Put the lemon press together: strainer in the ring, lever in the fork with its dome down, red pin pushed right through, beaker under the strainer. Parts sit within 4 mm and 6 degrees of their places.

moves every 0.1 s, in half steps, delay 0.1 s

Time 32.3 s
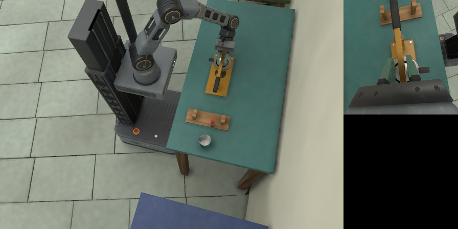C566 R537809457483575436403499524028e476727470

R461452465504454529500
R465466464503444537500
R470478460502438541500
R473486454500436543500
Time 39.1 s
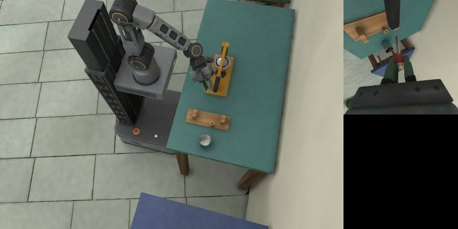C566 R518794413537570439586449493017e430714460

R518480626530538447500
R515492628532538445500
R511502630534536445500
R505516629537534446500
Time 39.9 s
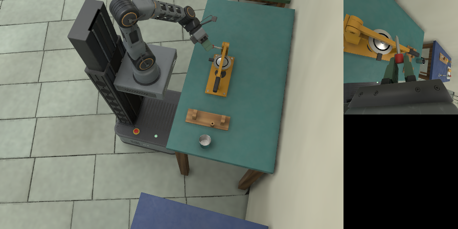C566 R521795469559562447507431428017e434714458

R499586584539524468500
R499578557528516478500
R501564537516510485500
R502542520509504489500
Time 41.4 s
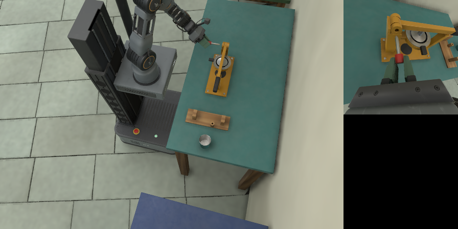C566 R522817489568557454474460412017e455719478

R519498494
R523500493501502499500
R525500492
R527500492
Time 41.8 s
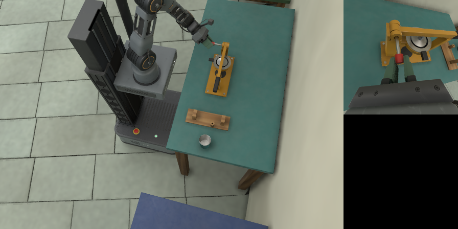C566 R526817488567558454473462412017e456720478

R535498491
R536500489
R533500489
R527500492
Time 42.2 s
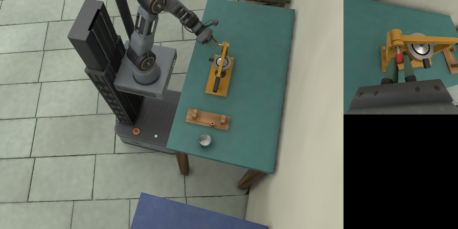C566 R532817487567558454473462412017e459720478

R520500493
R516500494
R514500495
hold
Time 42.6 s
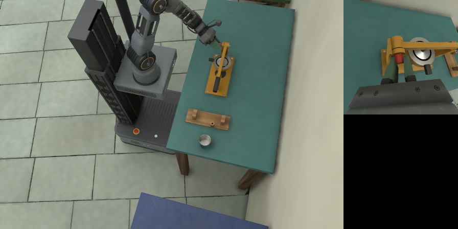C566 R536817485568558454473462412017e461721478

R507500496
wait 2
R504500496500500500513
R503500497
R501500499
hold
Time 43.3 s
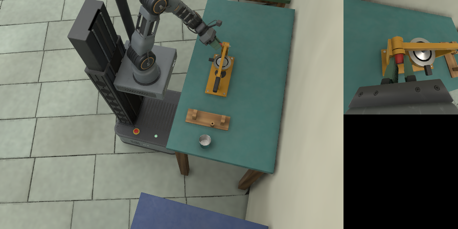C566 R536817485568558455474462411017e461721477

hold
hold
hold
hold
hold
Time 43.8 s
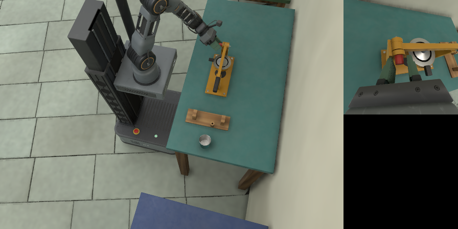C566 R536817485568558454473462412030e461721478

B496500500
B484500500
B468500500
B456500500
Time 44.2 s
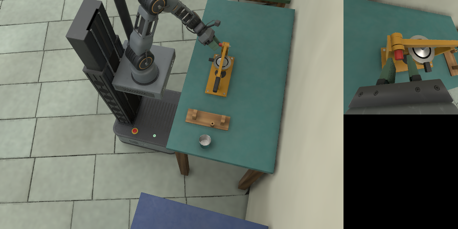C566 R532817486567558454473462412030e459721478

R497498500 B450500500
B451500499
B457500499
B471500500
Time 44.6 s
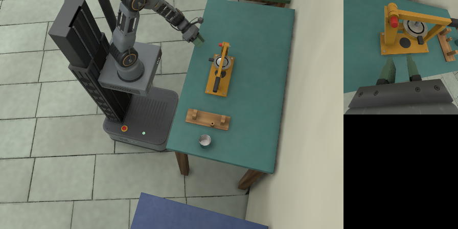C566 R511817492568558454473462412030e438721484

B487500500
hold
hold
hold
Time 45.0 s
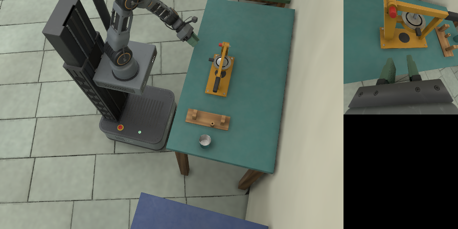C566 R506817493567558454473462412030e431721486

hold
R498502486504496510540
R495506467509494519540
R493508442511496522540
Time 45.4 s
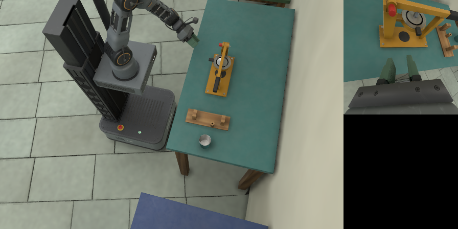C566 R506817492566561456476462411030e430721485

R493508420511498522540
R490510402514502519540
R488510390517504517536
R490510383522504513500
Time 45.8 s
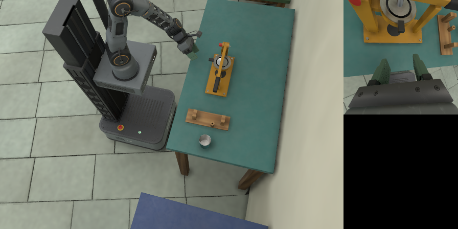C566 R505819475556574463483467407055e426718475

R490510380522504507500
R490510378523502501500
R491510379526502496500
R493510378523502490500
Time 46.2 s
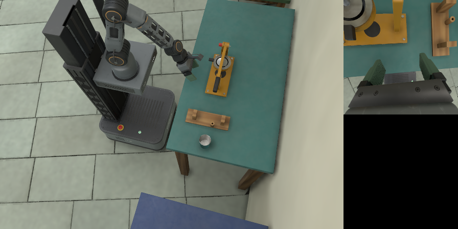C566 R502822445551583478483485403082e422716465

R496508378519502486500
R496508378518502481500
R497508377516502475500
R499510378510502472500
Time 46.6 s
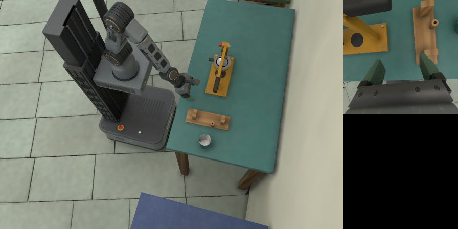C566 R501824417561578490481503402082e426718454

R498512384506504473500
R498514389502504472500
R499514397497504470500
R500516404496506471500
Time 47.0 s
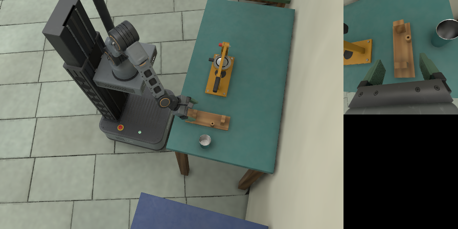C566 R501827392577564492481510402082e431725436

R499518412493508474500
R498520419490508477500
R497522428487510479500
R499522445487510482500
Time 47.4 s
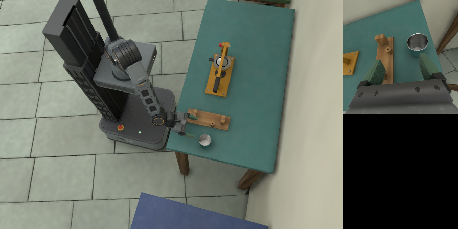C566 R500831372587547484478508403082e433736421

R501518462488508487500
R501510477488508489500
R501506489489508491500
R502504496493504495500
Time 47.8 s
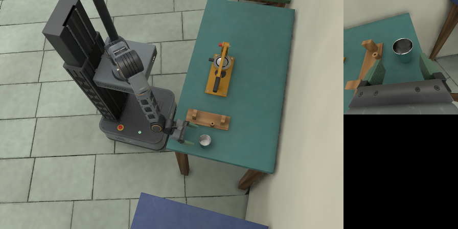C566 R500834364590536475472501404082e434743414

hold
R500498500
hold
hold
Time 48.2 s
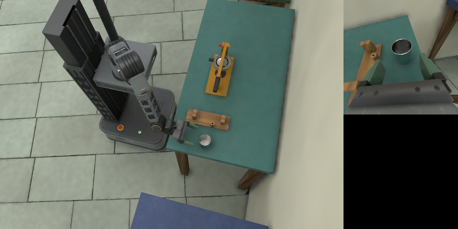C566 R500834364590535473472500404082e435744413

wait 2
R507506496
R517514493
R528520489
R535524485
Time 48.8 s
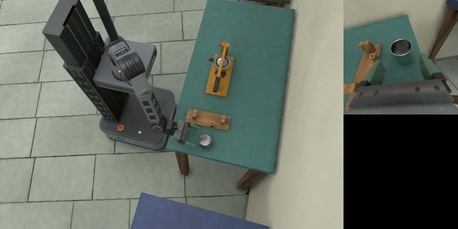C566 R502836363590535473472500404082e436745413

R539524484499500499500
R541520485
R532512488
R522506491
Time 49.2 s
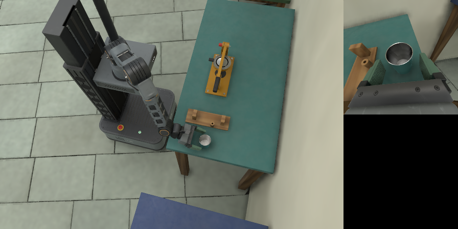C566 R510841360590534473472500404082e441752410

R511502498
hold
hold
hold
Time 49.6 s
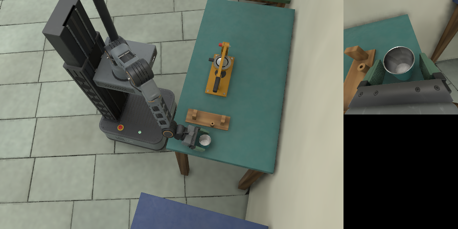C566 R513842359590534473472500404082e443754410

R499500499500500500465
hold
R500500500
hold
hold
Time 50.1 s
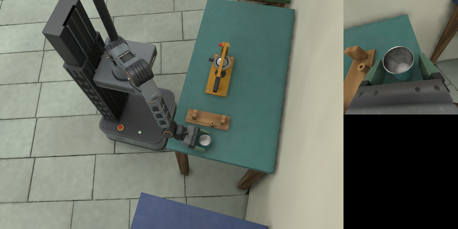C566 R513841359590534473472500404075e442754410

hold
hold
hold
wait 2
R500482500
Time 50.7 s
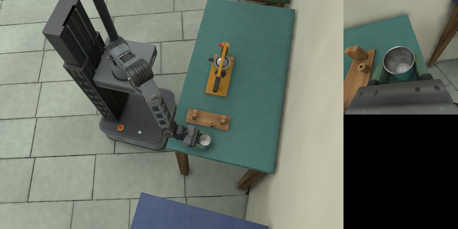C566 R513842359590534473472500404056e443754410

R501460504
R501434516499498499500
R498418531495494497500
R496430565497488497500
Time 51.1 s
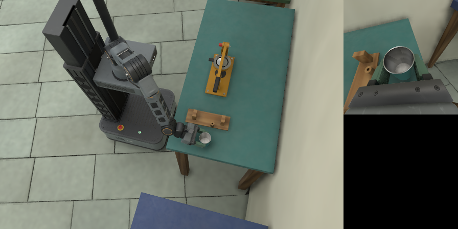C566 R513833361590533474472500404056e441748414

R491454599501484499500
R491476616504482502500
R490490621504482502500
R494498623503482500500
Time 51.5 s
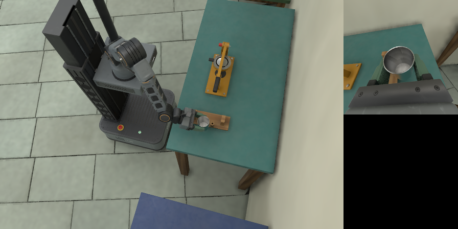C566 R511822380593533483482499402056e437735425

R499500625501480501500
R503500623501480501500
R510500622501482499500
R517500621500482497500
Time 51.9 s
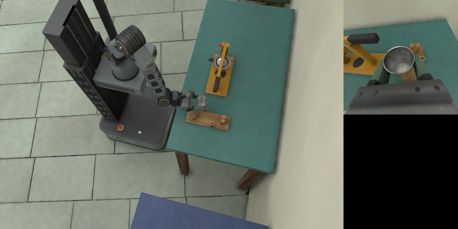C566 R511822407594534496496501400056e437729435

R521502620500480497500
R524510618501478499500
R523520616500478500500
R521536607500480500500
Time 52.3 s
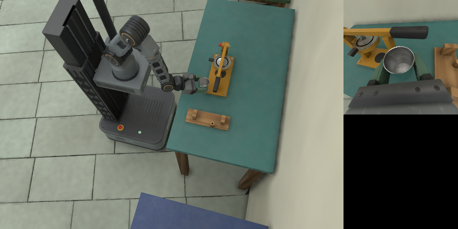C566 R515823434594533510510501401056e442728444

R514550594503482503500
R509552570503486503500
R504544547500492500500
R501530526
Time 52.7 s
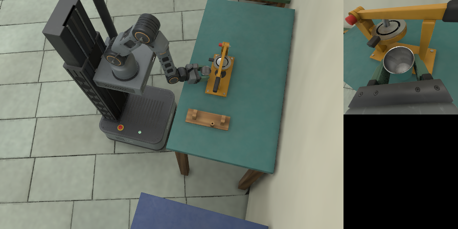C566 R519832455591534523523502403056e453734450

R501518513499498499500
hold
hold
R500500500
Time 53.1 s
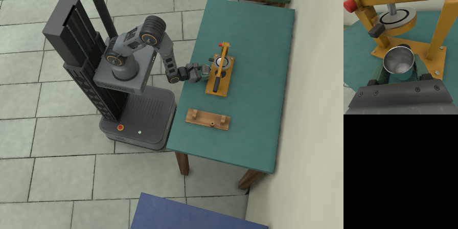C566 R519837459591533524525501403056e458737451

hold
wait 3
R513500502
R525502504
R542504508
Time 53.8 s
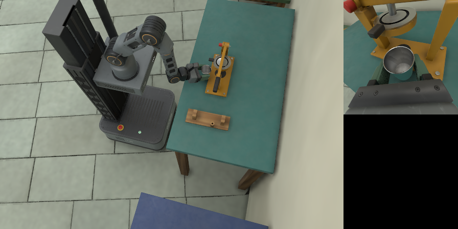C566 R519837459591533524525501403056e458738451

R556506512497500500500
R561504515
R560502516
R549500513
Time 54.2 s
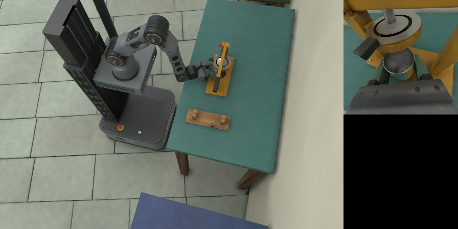C566 R532838461591533524525500403056e462741454

R535502509
R520506504
R510510502
hold
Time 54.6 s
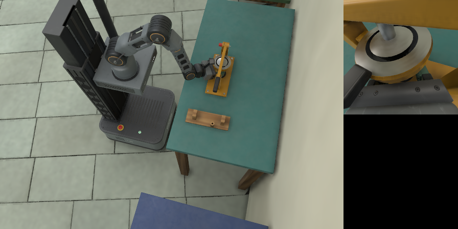C566 R540839464591533524525500403056e465743457

R500502500
hold
hold
R500502500499500501518
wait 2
